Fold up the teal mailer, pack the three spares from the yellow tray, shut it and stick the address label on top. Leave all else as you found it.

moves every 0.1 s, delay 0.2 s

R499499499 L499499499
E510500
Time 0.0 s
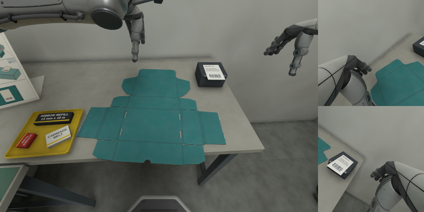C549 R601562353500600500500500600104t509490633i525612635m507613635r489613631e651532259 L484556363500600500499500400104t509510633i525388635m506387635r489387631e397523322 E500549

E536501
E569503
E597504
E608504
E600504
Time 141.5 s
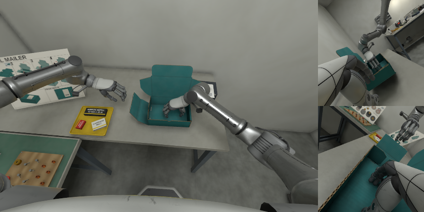C553 R524673361499600501400499506065t512511634i525592635m507592635r489592631e598620290 L447645369538593498408538506035t514475634i525423635m507423635r489423631e371575302 E503553

hold
Rm500500501
Rt500502500
L502499499
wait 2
L502501500
L503512500500500501500
L506521499500500503500
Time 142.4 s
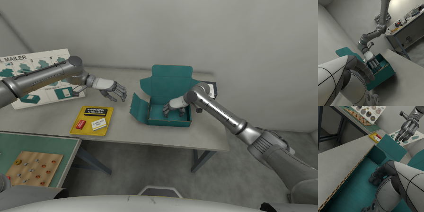C553 R524673361499600501400499506065t512510634i525592635m507592635r489592631e598620290 L447645369538593498408538506035t514475634i525423635m507423635r489423631e371575302 E503553

L515519498500500503500
L525511498500500502500
Rt500502500 L529503498e511501511
L531498498
L532495498
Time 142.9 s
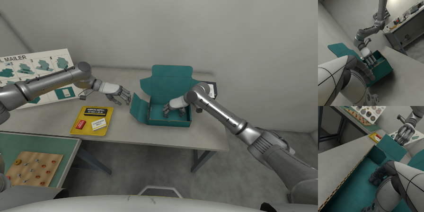C553 R524673361499600501400499506065t512510634i525592635m507592635r489592631e598620290 L453653368535594497406535506035t514475634i525423635m507423635r489423631e375580305 E503553

Rm500501500 L532494497
L530494497
Rt500501500 L529494498500500499500m499500500e511500511
L528497498500500498500e512502510
R501506498499500500500 L526498498500500497500e512505508
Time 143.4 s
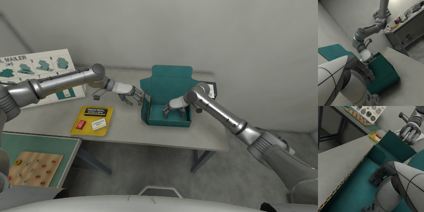C553 R524673361500600501400500506065t512511634i525592635m507592635r489592631e598620290 L469651367534594497406534506035t514475634i525423635m507423635r489423631e380580310 E503553

L525500498
Ri500500501m500500501 L525502498
L522507498501500502500
L518510498501500503500m501499500
Rm500501501 L511507499
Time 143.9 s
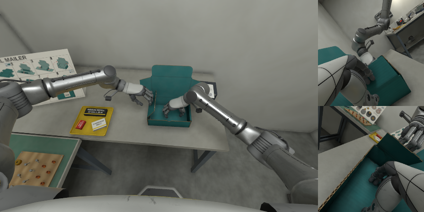C553 R523673361500600500400500506065t512510634i525592635m507592635r489592631e597620290 L483651367537593497407537506035t514475634i525424635m506424635r489423631e386581315 E503553

Li501496501m501498501
hold
Li501496501m500498501
Ri500501500 L501502499500500502500i500496501
L502506499500500506500m500498501
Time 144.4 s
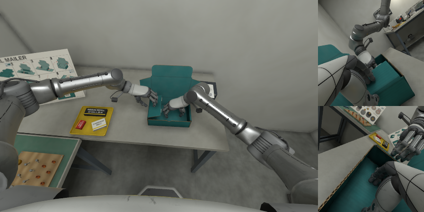C553 R523673361499600500400499506065t512510634i525591636m506591635r489592631e597620290 L488653366535594498406535506034t514475634i525425635m507424635r489423631e389582317 E503553

L504509499500500510500
R502506498 L505512499501500512500i500499500e515481518
L506514499501500513500i500502500e519483519
L506516499501500514500e521487517
Ri500501499 L506517499501500513500e522490516
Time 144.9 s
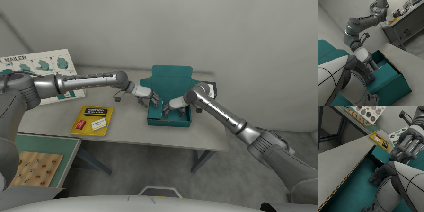C553 R523673361499600500400499505065t512510634i525591636m506592635r489592631e597620290 L489657366523597498403523506037t514475634i525421636m507423635r489423631e393577322 E503553

L504516499501500511500i500501499
L503514500501500509500
Rt500500501i500499500 Lm499501500
L500502499500500502500
Lt500497500m500502499r500503500
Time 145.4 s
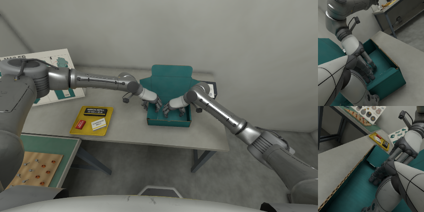C553 R523673361499600501400499505065t512511634i525592635m506592635r489592631e597620290 L491665366502600499400502506037t514476634i525423635m507422636r489423631e402571329 E503553

R501506498t500499500 Lt500492499i499503500m500503499r500505500
Lt501486497i499507499m500505498
L499502500500500501500t502476493i499513497m500508497
Rt500499500 L497504500501500502500t503465487i498519494m500510497
L497505499501501502500t502469488m500508498
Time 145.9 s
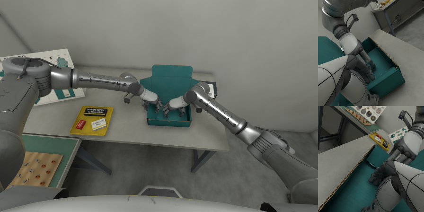C553 R523673361500600501400500506065t512511634i525591635m507592635r489592631e597620290 L491666366500600499400500506034t515474634i524425635m506424635r489427631e403571329 E503553

L499505498500502502500t502472489i499514495m500507498r500503500
Rm500502502 L499506498500502503500t501475490i499515495m500506498r500504500
L498507498500502503500t500475490i499516495m500507498r500505500
L498508498500503502500t500475490i499516495m500507499r500504500
L499509498499503502500t500475490m500506499
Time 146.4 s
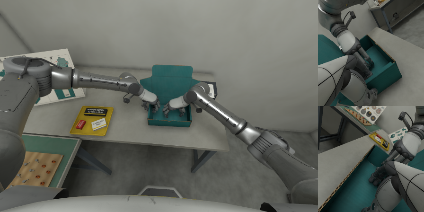C553 R523673361500600501400500506065t512510634i525591635m506591635r489592631e598620290 L488667367496600501400496508012t517462631i524433633m506433632r489430631e404571330 E503553

L499509498t502474489m500506499r500502500
Rm500502501 L500509498t502474489i498513496r500502500
Rm500503501 L500507497500500501500t502475489i498513496m500505499r500503500
Lt502475489
Rt500501500 Lt502475488
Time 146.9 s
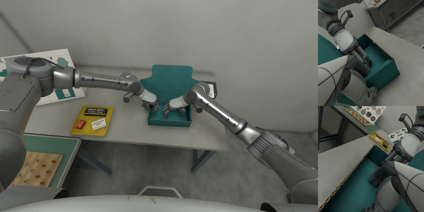C553 R523673361499600501400499505065t512510634i525591635m506591636r489592631e598620290 L487668367494600500401494511004t518458630i524438632m507438632r489435631e405571330 E503553

Rm500503501 Lt502475488
Rt500501499 Lt502475488
Rm500503501 Lt502475488
R501503498 Lt502475488
R501490498t500501500 Lt502475488
R500473499499501499500m500503501 Lt502475488
R500455499500504499500t500500501m500499500 Lt502475488
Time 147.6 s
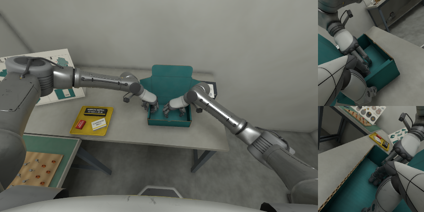C553 R523673361499600501400499505065t512510633i525591635m506592635r489592631e598620290 L487668367494600501401494511004t518458631i524438633m507438632r489437631e405571330 E503553

R499448496500508500500m500498499 Lt502475488
R498459492499515500500 Lt502475488
R497474490499522500500 Lt502475488
R496483489500525500500 Lt502475488
R496487489500525500500 Lt502475488
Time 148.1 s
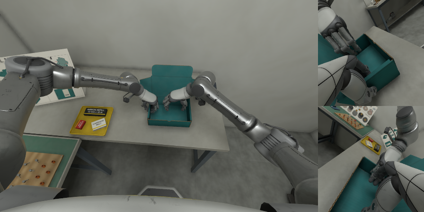C553 R523653359500600500402500519065t512510634i525591635m506592635r489592631e603617290 L487668367494600500401494511003t518457631i524438633m507438632r489437631e404571330 E503553

R496489489500525500500 Lt502475488
R496490489500525500500 Lt502475488
R491491489499525500500 Lt502475488
R484493489499525500500 Lt502475488
R475497490498525501500 Lt502475488
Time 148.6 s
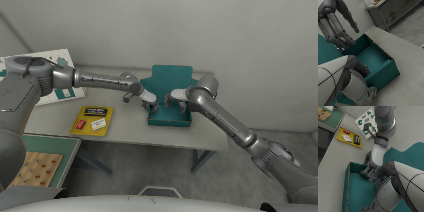C553 R521645353500600500422500562065t512510634i525591635m506592635r489592631e599625281 L487668367494600501401494511004t518457631i524438633m507438632r489437631e404571330 E503553

R468500491497525502500 Lt502475488
R463501491497525502500 Lt502475488
R461502490496525501500e458505505 Lt502475488
R461502490496525501500e468497514 Lt502475488
R463502491497524502500e472494517 Lt502475488
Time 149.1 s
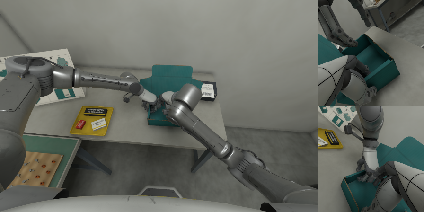C553 R507643348495600496460501592065t512510634i525591635m506592635r489592631e578635277 L487668367494600500401494511003t518457631i524438633m507438632r489437631e405571330 E503553

R466504492497521502500e475493517 Lt502475488
R471507494498518502500e479492515 Lt502475488
R481513496499511501500e488496507 Lt502475488
R490518498e496501499 Lt502475488
R497512499 Lt502475488
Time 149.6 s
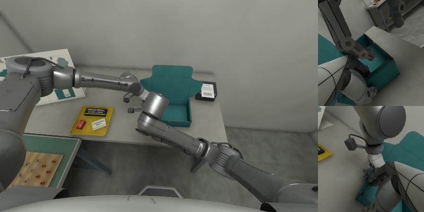C553 R487646344490599494502506600065t512510634i525591635m506592635r489592631e563633285 L488669367494600500401494511003t518457631i524437633m507438633r489437631e405571330 E503553

R500504500500500501500 Lt502475488
R501500500 Lt502475488
Lt502475488
Lt502475488
Lt502475488
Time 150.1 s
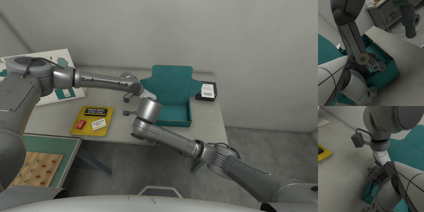C553 R484651343489599494505507600065t512510634i525591635m506592635r489592631e562633284 L488668367494600501401494511003t518457631i524437633m507438633r489437631e405571330 E503553

R502500500 Lt502475488
Lt502475488
Lt502475488
Lt502475488
Lt502475488
Lt502475488
R502502500 Lt501481493i499510497m499503500
R502506500 Lt500486495i499507498m499501500
R502508500 Lt500490497i499505499
R502508500 Lt500492498i499504499m501500500
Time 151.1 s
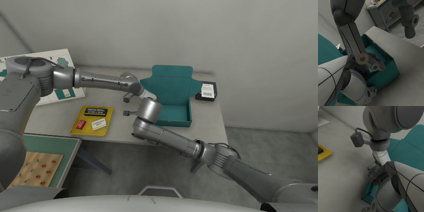C553 R485651344489599494505507600065t512510634i525591635m506592635r489592631e562633284 L488668367494600501401494511004t518457631i524437633m507437633r489437631e405571330 E503553

R501508499 Lt500494498i500503499
R501508499 L501502498t499495498m500499500
R501509499 Lt500494498i500504499m499502500r500502500
R501510499 Lt500494499
R501512498m500501502 Lt500494499m500502500
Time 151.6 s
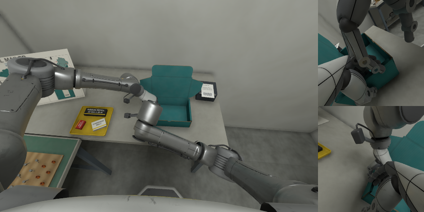C554 R485654344489599495505505600064t512510634i525591635m506591634r489592631e563634282 L487670367493600500401493511006t517458632i524436634m507436634r489437631e405572330 E503553

R501514498 Lt500494499i500503500m500501500
R501514498496500500500m500502504 Lt500494498
Lt500494498
Rm500503505 Lt500493498i500504499m500502500
Lt500493498
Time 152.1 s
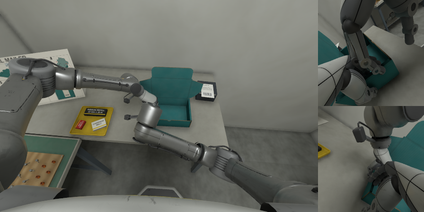C553 R485655344489599498505503600064t512510634i525591635m507590633r489592631e563634282 L487670367493600499401493511006t517459632i524437634m506437634r489438631e405572330 E503553

Rm500504505 Lt500493498
R501511498m500505505 Lt501484494i499509497m500504498r500503499
R501508498m500506505 Lt503473488i498515494m500508497r500504498
R501505498 Lt504469485i497517493m500509496r500505498
R501502498 Lt504469484i497518492
R501502498m500507504 Lt504469484m499509496r500504499
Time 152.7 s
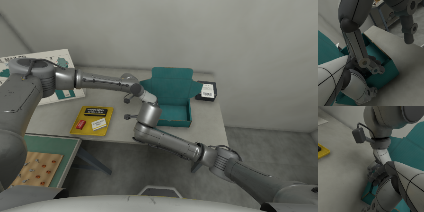C553 R485655344490599497505503600064t512510634i525591635m507590635r489592631e563634282 L487670367493600500401493511004t517458632i525438634m506438634r489439631e405572330 E503553

R501503499 Lt504469484
R501504499m500507502 Lt504469484
R501506499m500507501 Lt504469484
R501507499m500507500 Lt504469484
Rm500508500 Lt504469484
Lt504469484i498519492
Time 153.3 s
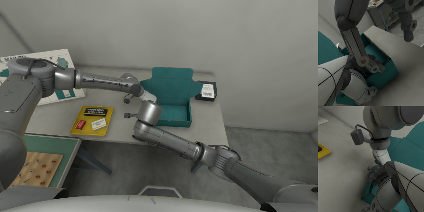C553 R485654344489599495505505600064t512510634i525591635m507590637r489592631e562634282 L487670367493600500401493511003t517458632i524438634m506438634r489439631e405572330 E503553

R501506499m500508501 Lt504469484
Lt504469484
R501507499m499508501 Lt503475489i496515494m500507497r500503499
R501509499 Lt502480491i496512495m500506497r500502499
R501510499e503499501 Lt502483493i496510496m500505498r500502500
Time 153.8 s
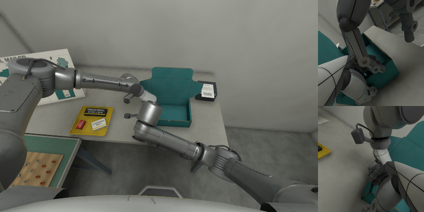C553 R485654344489599495505505600065t512510634i525591635m507591635r489592631e563634282 L488670367493600500401493511003t517458632i527438634m506438634r489439631e405572330 E503553

R501512499 Lt502486495i497509497m500504499r500501500
R502514500 Lt502487496i498508498
R502516499m500508503 Lt501489496i499507498m500503499
R502516499m500509504 L500501499t501489496
Lt501490497i499506498
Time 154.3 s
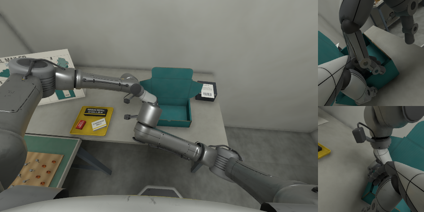C553 R485655344489599497505503600064t512510634i525591635m506591633r489592631e563634283 L487670367493600500401493511005t517459633i524438635m506438635r489438632e405572330 E503553

Rm500510505
hold
Rm499511506 Lm500502499
R501507499t500503500i500496501m500500504r500497500 Lt501495498i500503499m500501499r500501500
R502492498t501504500i500494501m500497503r500495500 Lt500500499i501500500m500501500r500501500
R511479500498497500500t501504500i500495500m500496501r500495500 Lt500501500i500499500m500499500r500499500
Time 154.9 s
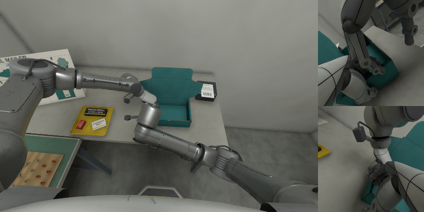C553 R485656345489599499505502600064t512510634i525591635m507590633r489592631e563634283 L487670367493600500401493511005t517459633i524438635m506438635r489438632e406572331 E503553

R526468503505494500500t500501500i500499500m499499499r500496500e526493509 L500499499
R542470504511490499500t500506499i500497499m500498499r500498500e548492504 L501496498t500501500i499499500m500498500r500498500
R554481505516487498500t500501500i500499500e566491493 L502495498i500499500r500498500
R560489507518486498500t500501500m500499500e577487483 Lt499505500i500495500m500495500r500495500
R561492508519486498500i500501500m500499500e580482474 L501497499t498510500i500492500m500491500r500491499
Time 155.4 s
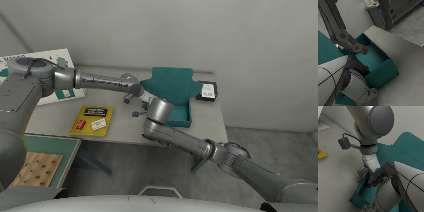C554 R496644345491599504496495600056t513515634i525586635m506588635r489586632e575632283 L488670366493600500401493511009t517461633i524436635m506436635r489437632e406571329 E503553

R561494507518486500500i500501500e580476465 L500489499t498512501i500489500m500489500r500487499
R562498505516485502500 L500475499t498513500i501488500m500488500r500487500
R563502503515484504500 L502461498501498499500t498512500i501488500m500489500r500488500e492475502
R564505502514483506500 L505451497501495497500t498510500i500490500m500490500r500490500e488469500
R563506504513484506500 L510457498501490494500
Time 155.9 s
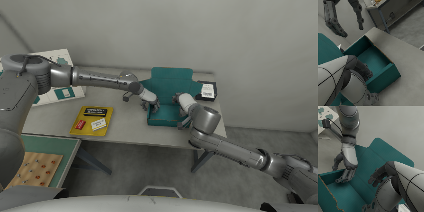C554 R528640351487593534470463588054t513516634i525585635m507586635r489586632e616621267 L487664366493600500401493511034t515474634i524424635m506424635r489423631e403568330 E503553

R561508510511486506500 L516475497502483490500i500498500r500497500
R556510521509490505500 L521489495503479486500
R550511533507495504500 L523493493503479485500
R545511539505498504500 L523494492503479485500
R543510541504499503500 L522494493504478485500
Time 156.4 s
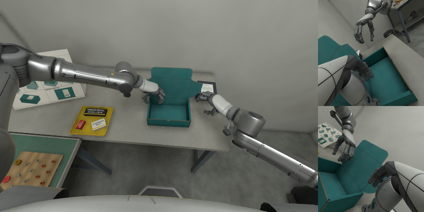C553 R560643357467581548454442567054t513516634i525586635m507586635r489586632e637607246 L495646366506600504401507487053t513484634i525415635m506414635r489414631e394561327 E503553

R532509538504499502500 L521496494504477486500
R512509532504500502500 L520499496504476489500
R494508522503500501500 L518504499503475493500
R481505509 L514510501502476497500
R481502501 L511511501501479499500
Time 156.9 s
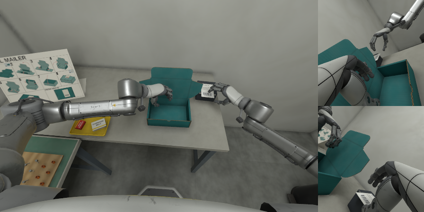C554 R578649378460575553455434560054t513516634i525586635m507586635r489586632e633608256 L508643363526595517419531450053t513484634i525415635m506414635r489414631e393601309 E503553

R489499499 L508508501501484500500
L505506500501490500500
hold
hold
hold
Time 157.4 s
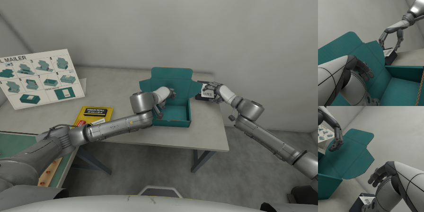C554 R572650381460574554455433560054t513516634i525586635m507586635r489586632e630612260 L514647365522594526441534427053t513484634i525415635m506414635r489414631e408622297 E503553

hold
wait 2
R498499498 L498500499
hold
R498498499
hold
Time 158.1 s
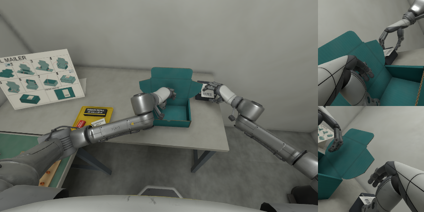C554 R572650381460574554455433560054t513516634i525586635m507586635r489586632e630612259 L514647364522594526441534427053t513484634i525415635m506414635r489414631e408622297 E503553

R499499499
L499501499
L498513499500499500500
L497527498
L497534498500500500500
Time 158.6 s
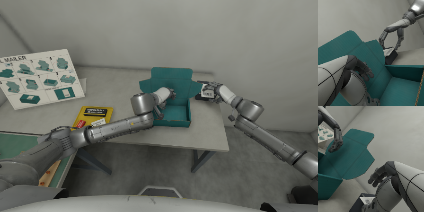C554 R572650381460574554455433560054t513516634i525586635m507586635r489586632e630612259 L514648364522594526441534427053t513484634i525415635m506414635r489414631e408622297 E503553

L497535499e504510488
L497529499e504508491
R498499499 L498522499e504507492
R492499499 L499515499
R486499499500501501500 L499512499
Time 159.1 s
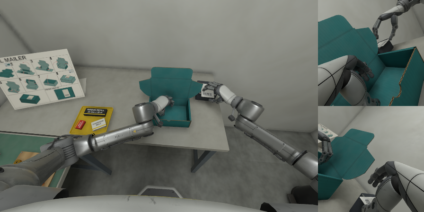C554 R572650381460574554455433560054t513516634i525586635m507586635r489586632e630612259 L512664364521594526441534426053t513484634i525415635m506414635r489414631e410628290 E503553

R484498498 L499511499
R485498495 L499509499
R489499487 L499507499
R490500480
R487500479
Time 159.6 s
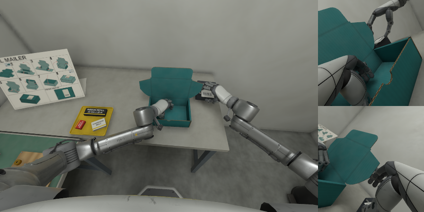C553 R566650380460574554456433560054t513516634i525585635m507586635r489586632e627615260 L513670365521594527441534426052t513483633i525415635m506414635r489414631e412630287 E503553

R482499480 Lt499503501
R478499481500502499500
R477498483500505499500i502502500 Lt499504501
R478497486500508499500 Lt499505501
R478496489500510499500
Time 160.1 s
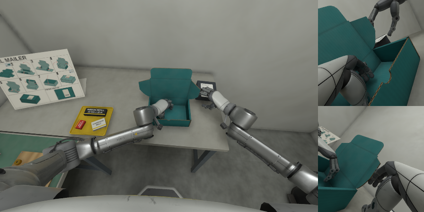C553 R559650370460574555458433561053t513516634i524585635m507586635r489586632e626619251 L512671365520594526441533426051t513482633i525415635m506414635r489414631e411630288 E503553

R476495492500510500500 Lt499506501
R475495495500509500500 Lt499506501
R477495499501509499500i501503500e467521496 Lt499507501
R480496501501510499500
R483496503500511500500 Lt499508501
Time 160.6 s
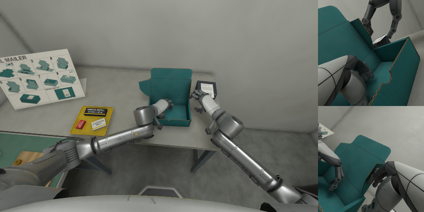C553 R548648365471574560469433568053t513516634i525585635m507586635r489586632e612632242 L512671365520594526441533426051t513481634i525415635m506414635r489414631e412630289 E503553

R485496504500511500500
R486498505500510500500i501503501 Lt498509501
R487499506500510500500
R487499508500511500500 Lt498510500
R486499510500511499500e461508506
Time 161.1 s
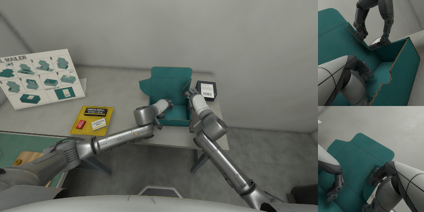C553 R540647367483574565482433572053t513516634i525585635m507586635r489586632e591642240 L513670365521594526441533426051t513482634i525415635m506414635r489414631e412630289 E503553

R487500511500511499500e470504511 Lt498510500
R488500512500511500500i500502500e473503513 Lt498511500
R490500511500509500500e474503511
R494499508501506500500e480501507
R504499496501497500500i500502499 Lt498512500
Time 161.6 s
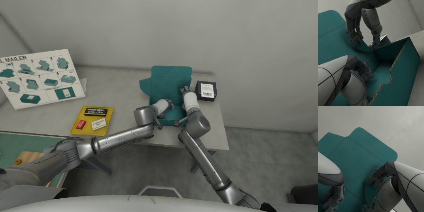C553 R534647373497575566497433575054t513516634i525586636m507586635r489586632e572646244 L513671365521594526441533426051t513482634i525415635m506414635r489414631e412630289 E503553

R515498483500487500500
R524498477500480500500
R528498477500477500500 L500506499t498513500
R533499483500477500500
R537500490499479500500i500500501 Lt498513500
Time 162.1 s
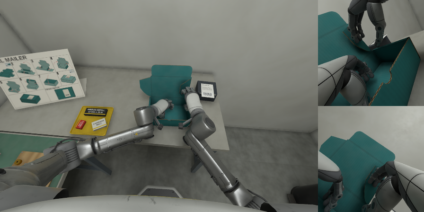C553 R538646369489574566488433573054t513516634i525587635m507586635r489586632e586643242 L513671365521594526441533426052t513482634i525415635m506414635r489414631e413630288 E503553

R539499495499487500500i500499500
R536498497500494501500i500498500 Lt498513500
R522499498 Lt498513500
Lt498513501
Lt498514501
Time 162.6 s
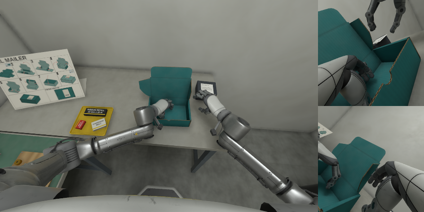C553 R555646363470574560468433567054t513516634i525586635m507586635r489586632e619627240 L513671365521594526441533426053t513483634i525415635m506414635r489414631e412630288 E503553

hold
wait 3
R499500500
Lt498515499
hold
hold
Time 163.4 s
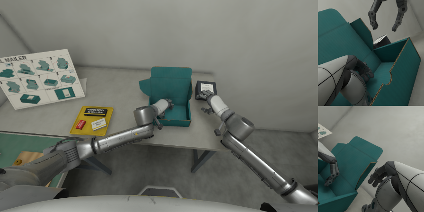C553 R557646363470574560468433567054t513516634i525586635m507586635r489586632e620626239 L513670365521594526441533426052t513483634i525415635m506414635r489414631e412630288 E503553

hold
R499497486 L498491498
R496495471 L498474498
R489493462498499498500 L499454499t500501500e490486517
R479493463496499497500 L494446497502500499500t502490500e485481520
R463496486492498496500 L476455495504501497500t502488500
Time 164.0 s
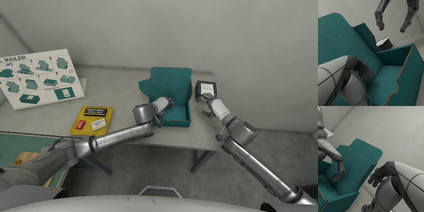C554 R556645354470575560467433567054t513516634i525586635m507586635r489586632e621626233 L512663364521594526442533426066t511497634i525415635m506414635r489414631e410628289 E503553

R449498510488496494500 L456470492507502494500
R444500522486496492500e502483588 L442484490508502492500
R444500524486496491500e489484589 L437492489509503492500
R447501524486496492500 L437496494510503492500
R454505524488496493500 L439499503509502492500
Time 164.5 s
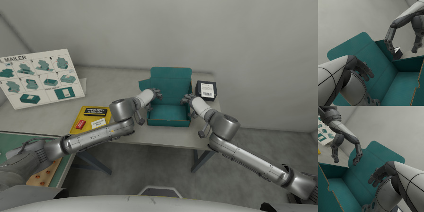C554 R533645354477587543458451576054t513516634i525586635m507586635r489586632e624620252 L493645361530589536443546432054t513485634i525415635m506414635r489414631e391621284 E503553

R473519520493498496500 L446504520507502494500
R492533514 L453508535505502496500
R502538507 L456509543504501496500
R503536501 L461508543504501496500
R501529498 L477508536504501497500
